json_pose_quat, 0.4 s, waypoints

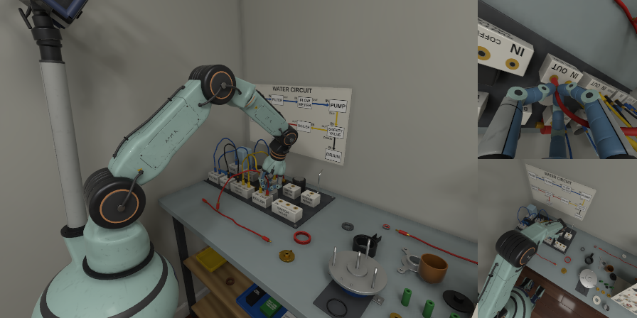R 543 13 87, -4 29 -96, 1 96 29, 1, tips 0 -12 144, 6 5 146, -4 4 145. Base. Camera -154 -593 590, 62 69 -38, 73 -68 -5
{"arm": {"position": [0.543, 0.013, 0.087], "rotation": [0.021, -0.004, -0.989, -0.148], "gripper": 0.001, "thumb": [0.000, -0.012, 0.144], "index": [0.006, 0.005, 0.146], "middle": [-0.004, 0.004, 0.145]}, "base": [0.000, 0.000, 0.000]}

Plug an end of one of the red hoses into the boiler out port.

{"arm": {"position": [0.541, 0.016, 0.081], "rotation": [0.028, 0.000, -0.988, -0.149], "gripper": 0.013, "thumb": [0.000, 0.003, 0.136], "index": [-0.018, -0.010, 0.127], "middle": [0.018, -0.010, 0.127]}}
